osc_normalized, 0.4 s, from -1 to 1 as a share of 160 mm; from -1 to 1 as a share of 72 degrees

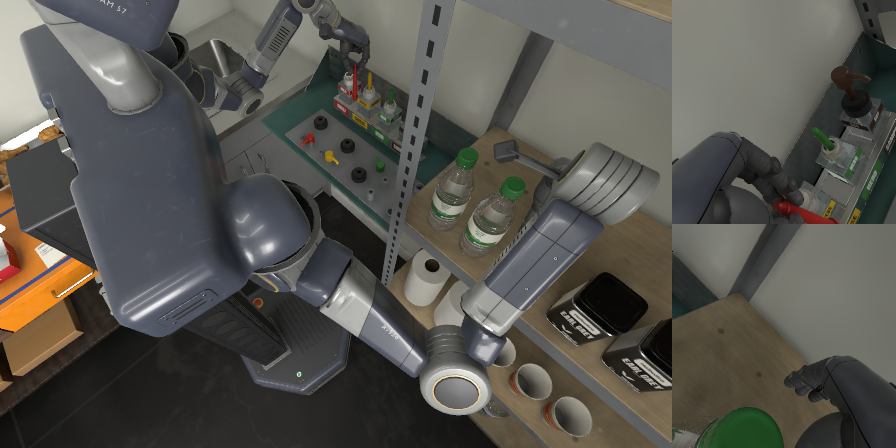R 493 -356 1230, 0 0 -100, 94 34 0, 96, tips 15 -12 123, 21 106 124, 4 106 125, -13 107 122, -28 104 102. L 540 242 1139, 0 0 -100, -93 38 0, 3, tips 16 -36 125, 24 -54 125, 6 -53 126, -10 -43 56, -22 -42 51. Base. Camera 59 -432 1744, 23 43 -87, 82 -57 -7

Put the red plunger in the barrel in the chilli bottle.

[0.000, 0.002, 0.001, 0.000, 0.000, 0.000, -1.00, 0.000, 0.000, 0.000, 0.000, 0.000, 0.000, 0.000, 0.000, 0.000, 0.000, 0.000, 0.000, 0.000, 0.000, 0.000, 0.225, 0.467, 0.125, -0.001, 0.002, -0.001, 1.00, 0.000, -0.006, -0.006, -0.006, 0.000, -0.005, 0.003, 0.005, -0.006, 0.000, 0.000, 0.000, 0.000, 0.000, 0.000, 0.000, 0.000, 0.000]
